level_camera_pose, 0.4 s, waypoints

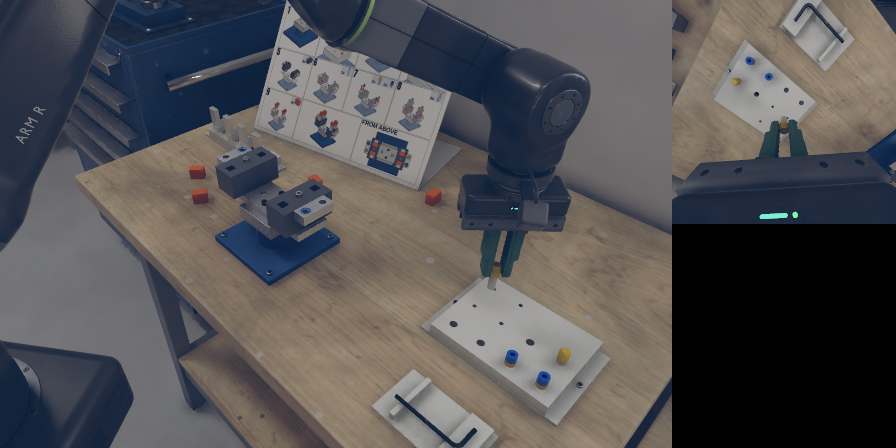R 196 455 482, 0 100 0, -100 0 4, 13. Base. Camera 1386, 0 63 78, 100 1 0
R549614370500600500400500504013 B500500500

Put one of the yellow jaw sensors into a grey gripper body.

R516603391500600500400500504000
